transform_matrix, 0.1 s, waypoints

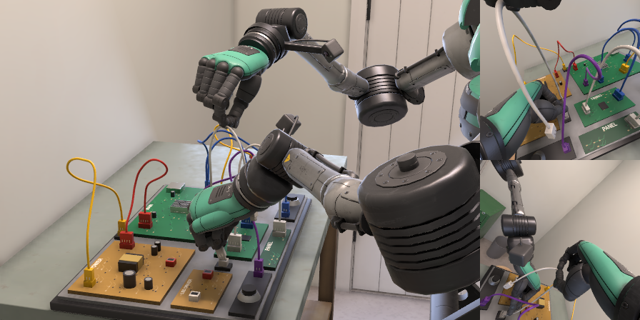R 454 115 240, 24 43 -87, 15 87 47, 0, tips 18 38 107, 20 51 108, 6 44 67, -10 41 59, -22 41 54. L 453 111 64, 5 -38 -92, -100 -3 -4, 0, tips 23 -49 124, 16 -55 127, 6 -44 67, -10 -40 60, -21 -40 54. Base. Camera 183 1012 514, 25 -91 -32, -97 -26 0
right matrix: -0.960 0.149 0.239 0.454 0.242 0.868 0.433 0.115 -0.143 0.474 -0.869 0.240; gripper: 0.000; thumb: 0.018 0.038 0.107; index: 0.020 0.051 0.108; middle: 0.006 0.044 0.067; ring: -0.010 0.041 0.059; little: -0.022 0.041 0.054
left matrix: 0.008 -0.999 0.048 0.453 -0.924 -0.025 -0.382 0.111 0.383 -0.041 -0.923 0.064; gripper: 0.000; thumb: 0.023 -0.049 0.124; index: 0.016 -0.055 0.127; middle: 0.006 -0.044 0.067; ring: -0.010 -0.040 0.060; little: -0.021 -0.040 0.054
base: 0.000 0.000 0.000

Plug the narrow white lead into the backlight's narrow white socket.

right matrix: -0.958 0.161 0.239 0.456 0.252 0.869 0.426 0.116 -0.139 0.468 -0.873 0.240; thumb: 0.018 0.042 0.105; index: 0.019 0.047 0.106; ring: -0.010 0.042 0.059
left matrix: 0.022 -0.999 0.026 0.449 -0.931 -0.030 -0.363 0.112 0.363 -0.016 -0.932 0.044; thumb: 0.019 -0.080 0.107; index: 0.024 -0.017 0.106; middle: 0.006 -0.044 0.065; ring: -0.010 -0.041 0.058; little: -0.021 -0.040 0.053
